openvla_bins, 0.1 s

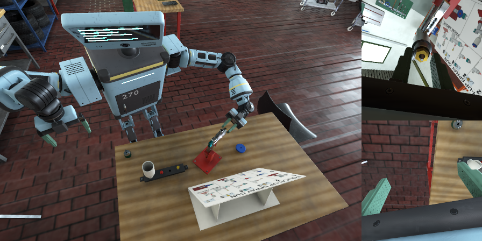R -409 58 643, -3 62 78, 85 -39 35, 110. L 249 43 934, -68 55 -48, 67 73 -11, 30. Base. Camera 907, 3 -62 -78

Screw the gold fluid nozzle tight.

128 128 128 128 128 128 255 128 128 128 128 128 128 0 128 128 128
